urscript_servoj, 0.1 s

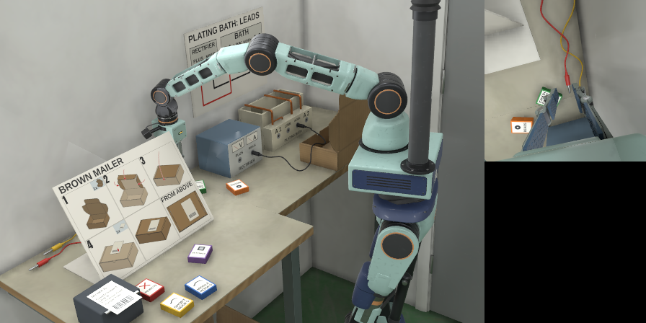R joints -15 64 -17 55 10 60 110, 705 54 84, 7 -11 -99, 95 -28 9, 36. Torso joints 438. Base. Camera -263 1684 993, 37 -82 -43, -93 -37 -8
servoj([-0.2598, 1.1188, -0.2937, 0.9554, 0.1715, 1.0389, 1.9130])
rq_move(189)
set_torso([0.438])
set_base([0.000, 0.000, 0.0000])

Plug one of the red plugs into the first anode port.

servoj([-0.2749, 1.2119, -0.3164, 0.8349, 0.1802, 1.0687, 2.0158])
